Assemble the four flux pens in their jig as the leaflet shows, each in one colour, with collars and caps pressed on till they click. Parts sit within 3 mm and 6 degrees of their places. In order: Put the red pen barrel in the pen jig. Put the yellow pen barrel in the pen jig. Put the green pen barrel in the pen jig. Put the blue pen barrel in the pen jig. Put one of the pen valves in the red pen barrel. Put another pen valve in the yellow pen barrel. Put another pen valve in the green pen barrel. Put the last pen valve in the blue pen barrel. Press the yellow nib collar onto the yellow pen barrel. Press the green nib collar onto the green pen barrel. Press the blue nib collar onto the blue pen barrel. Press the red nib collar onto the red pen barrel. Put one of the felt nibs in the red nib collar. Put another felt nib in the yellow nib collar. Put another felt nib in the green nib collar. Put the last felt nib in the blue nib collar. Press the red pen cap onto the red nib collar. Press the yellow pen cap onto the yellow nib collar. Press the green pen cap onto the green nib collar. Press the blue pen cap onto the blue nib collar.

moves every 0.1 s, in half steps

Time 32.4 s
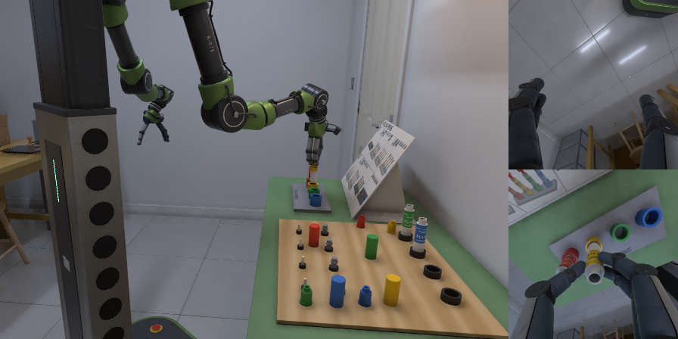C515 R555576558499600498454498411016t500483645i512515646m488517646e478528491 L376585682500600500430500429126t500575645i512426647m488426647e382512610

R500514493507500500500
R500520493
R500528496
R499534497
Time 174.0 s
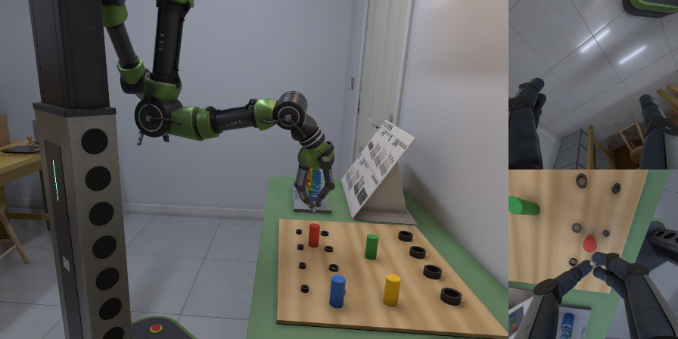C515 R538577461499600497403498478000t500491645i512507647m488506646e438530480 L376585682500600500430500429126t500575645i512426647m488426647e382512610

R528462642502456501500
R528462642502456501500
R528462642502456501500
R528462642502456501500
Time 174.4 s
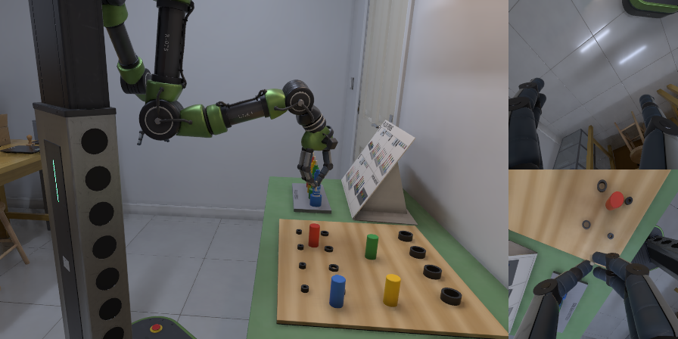C515 R542571484499600496411497455000t500491645i512507647m488506646e441531474 L376585682500600500429500429126t500575645i512426647m488426647e382512610

R530462643502456501500
R527464643501456503500
R527466643499456502500
R527476641500458500500
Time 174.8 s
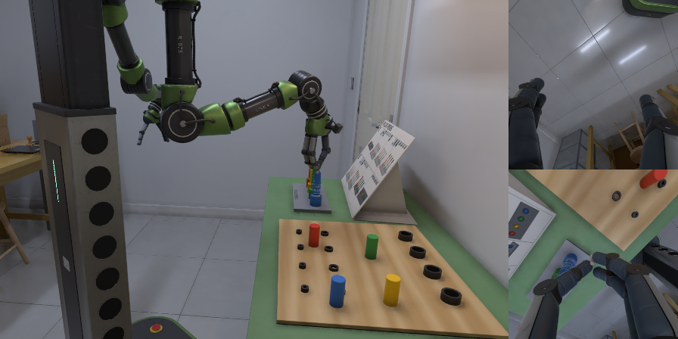C515 R547565507499600494425496434000t500491645i512507647m488506646e453532473 L376585682500600500430500429126t500575645i512426647m488426647e382512610

R526488633502458501500
R523502611502466501500
R516516576502476501500
R508520542502486501500
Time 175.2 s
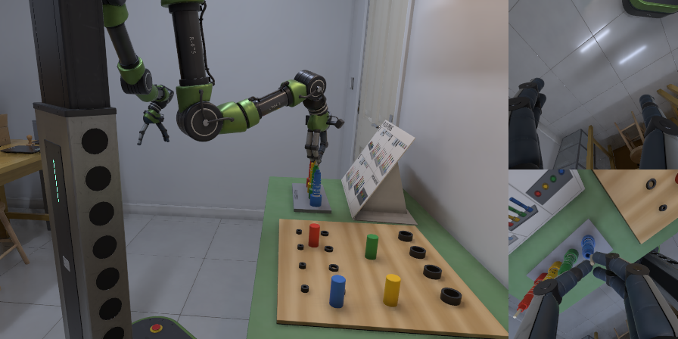C515 R550566524500600494438495422000t500491645i512507647m488506646e463532477 L376585682500600500429500429126t500575645i512426647m488426647e382512610

R503516518
R501506505
hold
hold
R500502496501500498500
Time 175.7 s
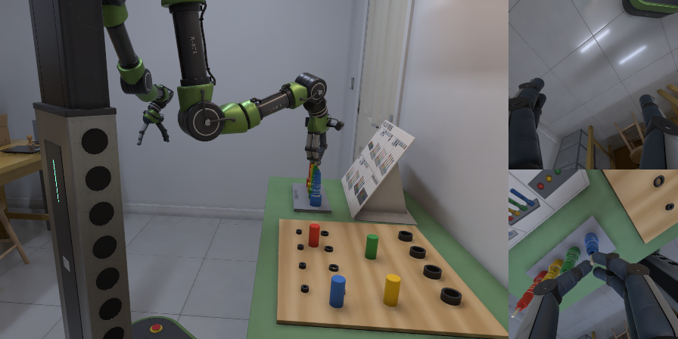C515 R550567526500600495439496421000t500491645i512507647m488506646e464531478 L376585682500600500430500429126t500575645i512426647m488426647e382512610

R499506495499500497500
R497508494
R499510495
R499512497
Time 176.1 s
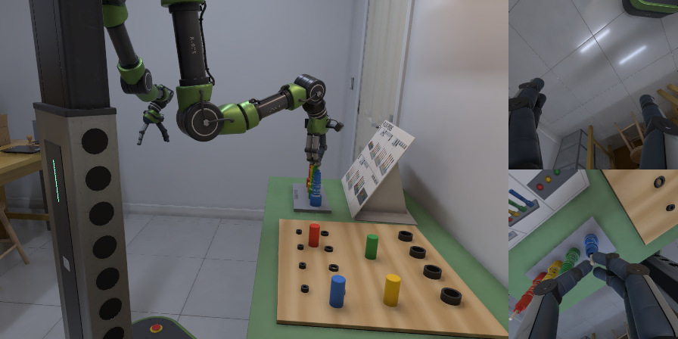C515 R550569525501600494439496421000t500491645i512507647m488506646e463532478 L376585682500600500430500429126t500575645i512426647m488426647e382512610

R499512497
R499512497
R499510497
hold
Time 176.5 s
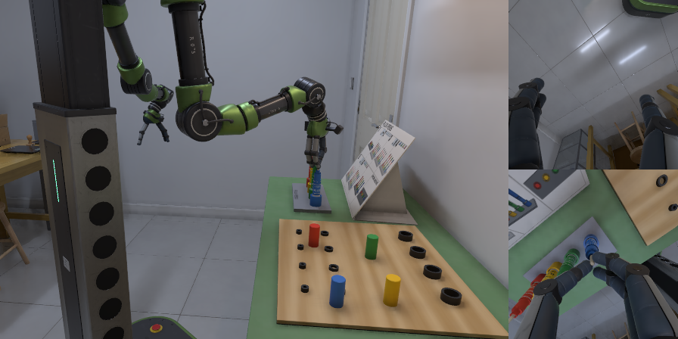C515 R550571525501600494439496421000t500491645i512507647m488506646e463532477 L376585682500600500430500429126t500575645i512426647m488426647e382512610

R499504497
hold
hold
hold
R499502497
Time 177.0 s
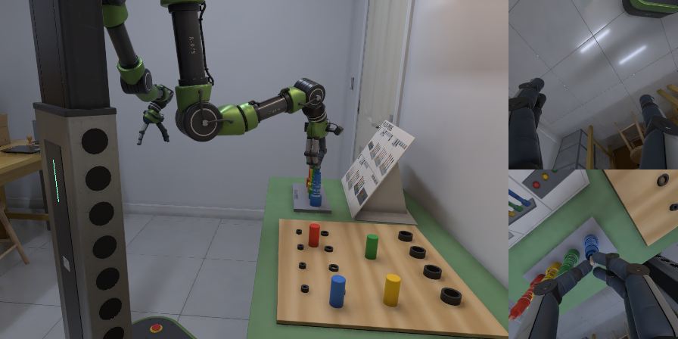C515 R550571525501600494439496421000t500491645i512507647m488506646e463532477 L376585682500600500430500429126t500575645i512426647m488426647e382512610

R499504497t500501500i500499500
R499504497t500499500i500501500m500501500
Rt500498500i500502500m500503500
R499494497t500496500i500504500m500504500
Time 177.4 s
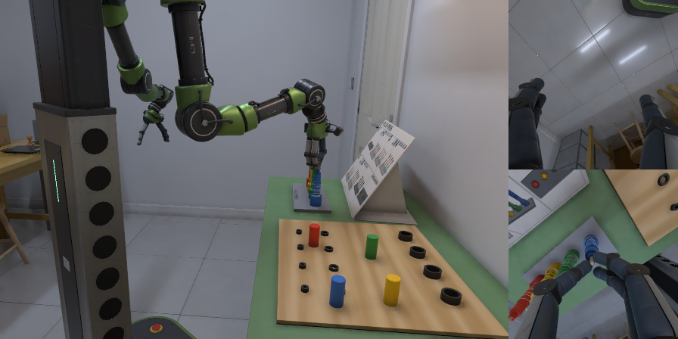C515 R550572525501600494439496421001t500490645i512508647m488507646e463532477 L376585682500600500430500429126t500575645i512426647m488426647e382512610

R499482495t500495500i500505500m500505500
R497456482t500488500i500513500m500513501
R494438462t500485500i500516500m500517501
R490448427502500501500t500488500
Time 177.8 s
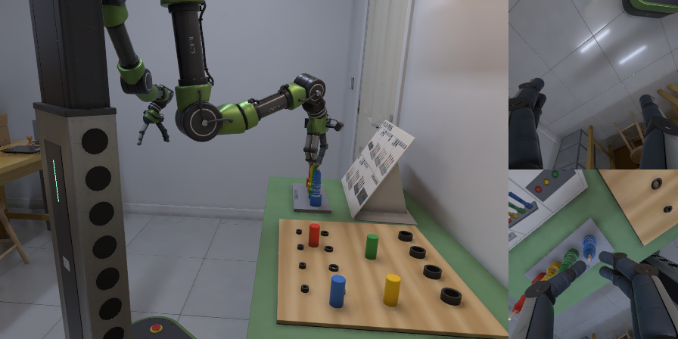C515 R550567523501600494439496421023t500479645i512519647m488518647e462532477 L376585682500600500430500429126t500575645i512426647m488426647e382512610

R483476395
R480508372503500502500
R478530364
R478544364503500499500
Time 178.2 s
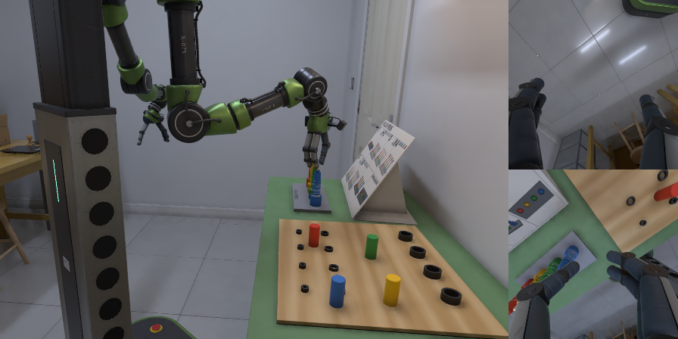C515 R547565505500600496439497421037t500472645i512527647m488526647e455532474 L376585682500600500430500429126t500575645i512426647m488426647e382512610

R478550364503500499500
R478552367
R478552367502500501500
R478554367502500501500
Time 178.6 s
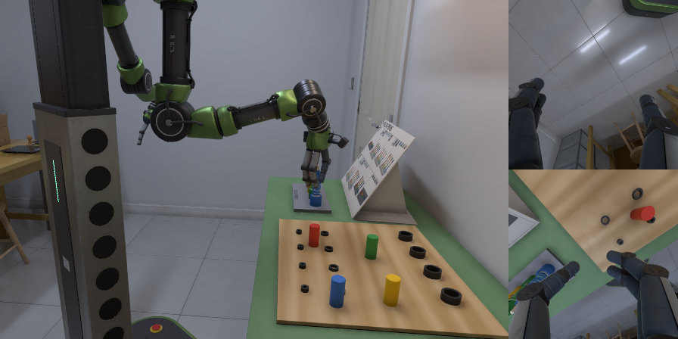C515 R544573483501600498439499421037t500472645i512527647m488527647e448531475 L376585682500600500430500429126t500575645i512426647m488426647e382512610

R478554367502500501500
R477556373502500501500
R480554384
R485548410
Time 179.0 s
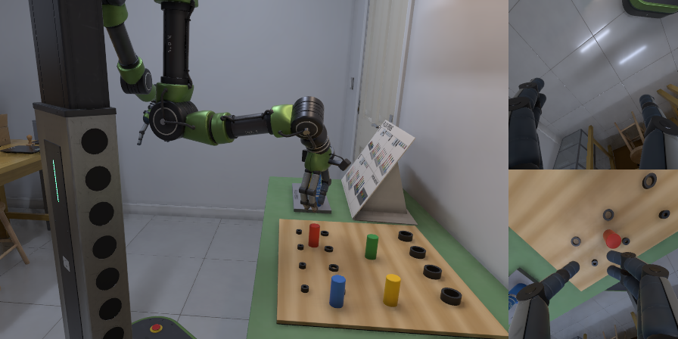C515 R540582463500600500439500421037t500472645i512527647m488527647e448531477 L376585682500600500430500429126t500575645i512426647m488426647e382512610

R490538438500500500500
R494524466
hold
hold
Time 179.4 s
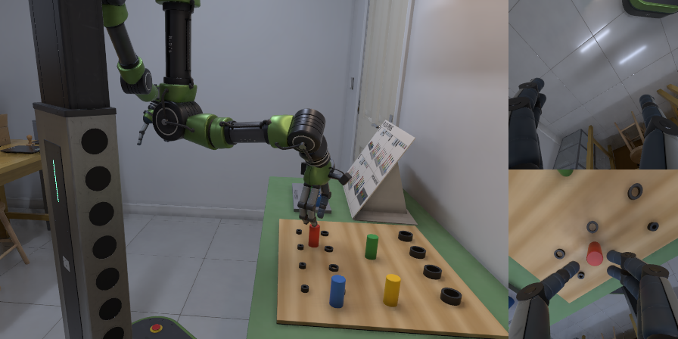C515 R539587455500600500439500421037t500472645i512527647m488527647e450532477 L376585682500600500430500429126t500575645i512426647m488426647e382512610

hold
hold
R499520497t500505500i500494500m500494500
R499540497
R501548498t500505500i500494500m500494500
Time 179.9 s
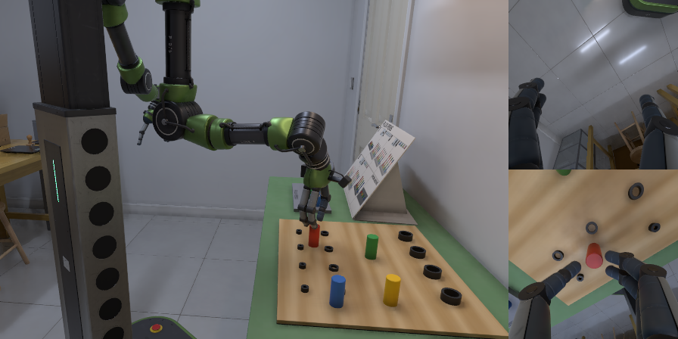C515 R539590455500600500439500421030t500475645i512523647m488523647e450532477 L376585682500600500429500429126t500575645i512426647m488426647e382512610

R500544500t500505500i500494499m500494499
R500528500t500505500i500494499m500494499
R498516499t500505500i500494500m500494500
Rt500502500i500498500
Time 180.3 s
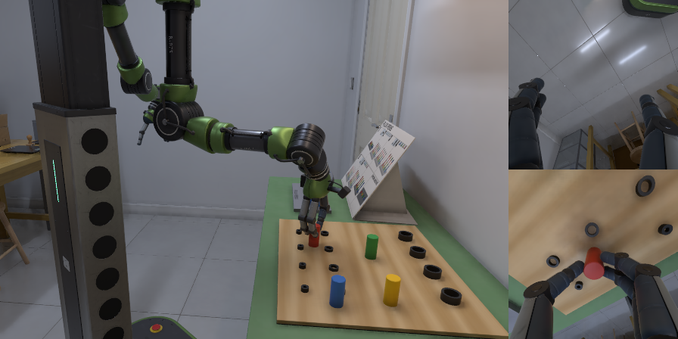C515 R539596455500600500439500421020t500480646i512518647m488517647e450532477 L376585682500600500429500429126t500575645i512426647m488426647e382512610

Rt500508497i500494498m500495498
Rt500516493i500487495m500489495
Rt500523489i500482492m500483492
R500490500t500521490
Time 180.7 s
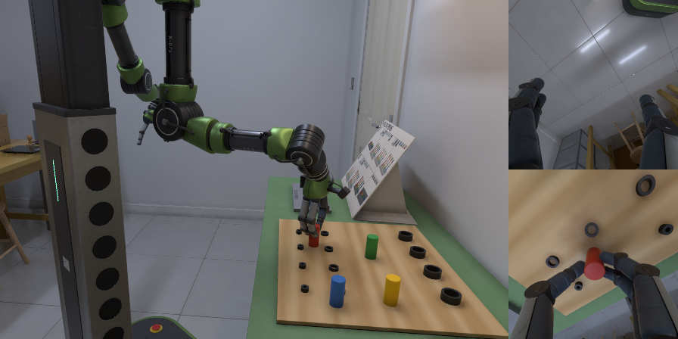C515 R539596455500600500439500421017t500483644i512517646m488516646e450532477 L376585682500600500430500429126t500575645i512426647m488426647e382512610

R500472504t500521490i500482492m500483493
R497454526500498500500t500520491
R492442560500496500500i500481492
R487440594499494502500
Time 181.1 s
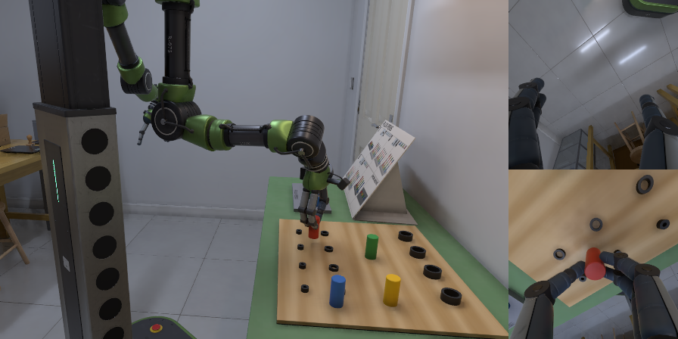C515 R539590459500600500440500420016t500483644i512517646m488516646e448531478 L376585682500600500430500429126t500575645i512426647m488426647e382512610

R485444616499492502500
R486450626500490500500
R489454630500490500500
R492456632502490501500
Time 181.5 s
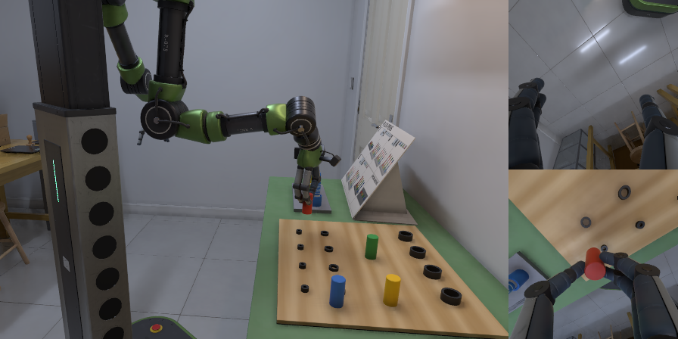C515 R537581479500600498444498417016t500483644i512517646m488516646e442531476 L376585682500600500430500429126t500575645i512426647m488426647e382512610

R496458634502490501500
R500458634502490501500
R503458634500490500500
R507458634500490500500
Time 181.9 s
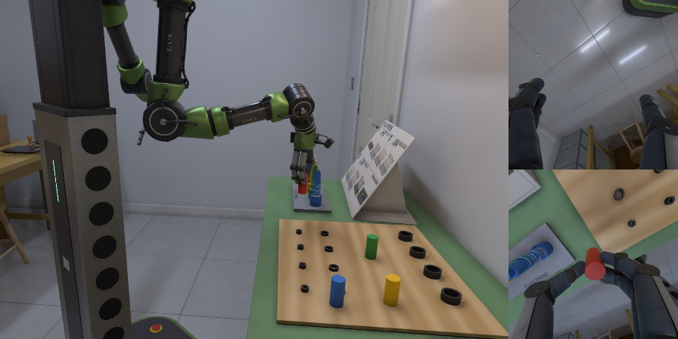C515 R536575501499600497449497414016t500483644i512517646m488516646e444531472 L376585682500600500429500429126t500575645i512426647m488426647e382512610

R512456634502490501500
R519456634502490501500
R523456631502492501500
R527456632500492500500
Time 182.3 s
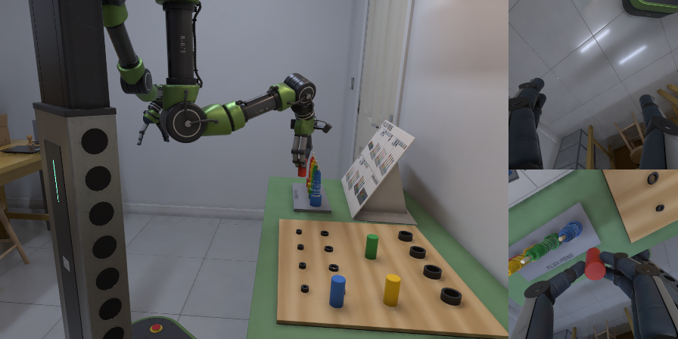C515 R539568523499600497454496411016t500483644i512517646m488516646e455532474 L376585682500600500429500429126t500575645i512426647m488426647e382512610

R531456629500490500500
R535456630500490500500
R539456627502490501500
R544458627502490501500
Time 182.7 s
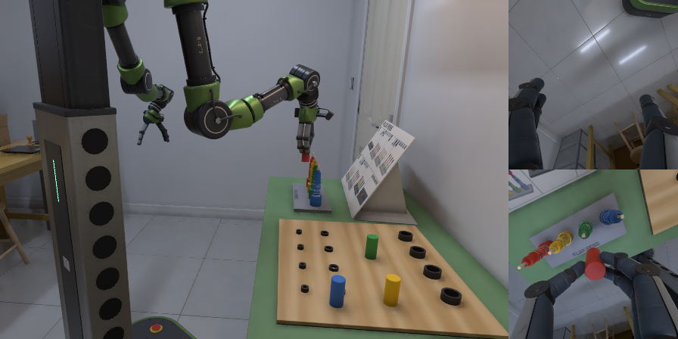C515 R545561545499600496458496409016t500483644i512517646m488516646e470530484 L376585682500600500430500429126t500575645i512426647m488426647e382512610

R546462627500490500500
R547470622500490500500
R545484614500490500500
R537498591
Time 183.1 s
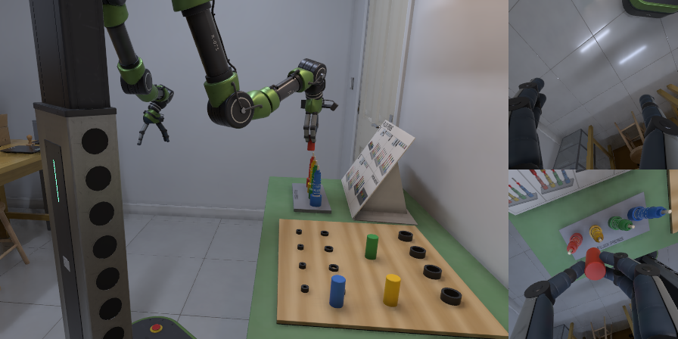C515 R552556565499600495464495407016t500483644i512517646m488516646e484525497 L376585682500600500430500429126t500575645i512426647m488426647e382512610

R525512561
R514518531
R505514512501498498500
hold
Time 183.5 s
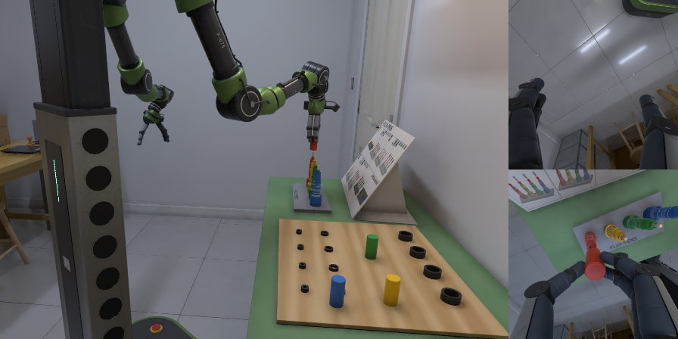C515 R555558573499600495465495406016t500483644i512517646m488516646e488522503 L376585682500600500430500429126t500575645i512426647m488426647e382512610

R501500498
hold
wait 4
R500498496
Rt500519492
